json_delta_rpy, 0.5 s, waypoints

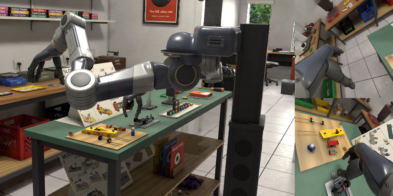R 419 -225 71, 3 1 -100, 83 55 3, 20, tips 15 22 124, 15 71 125, 6 43 74, -10 40 66, -22 39 59. L 585 175 276, 0 0 -100, -100 0 0, 96, tips 15 12 123, 21 -106 124, 4 -106 125, -13 -107 122, -28 -104 102. Base. Camera -180 1237 499, 33 -92 -21, -94 -34 4

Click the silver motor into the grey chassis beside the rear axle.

{"right": {"position": {"x": 15.6, "y": 49.5, "z": -2.8}, "rotation": {"roll": 0.4, "pitch": -0.3, "yaw": 30.6}, "grip": 0.19, "thumb": {"thumb_x": 0.5, "thumb_y": 0.8, "thumb_z": 0.7}, "index": {"index_x": -0.6, "index_y": -0.2, "index_z": 0.7}, "middle": {"middle_x": 0.0, "middle_y": 0.2, "middle_z": 0.6}, "ring": {"ring_x": 0.0, "ring_y": 0.0, "ring_z": 0.2}, "little": {"little_x": 0.2, "little_y": 0.0, "little_z": 0.0}}, "left": {"position": {"x": 0.2, "y": 0.1, "z": -0.1}}}
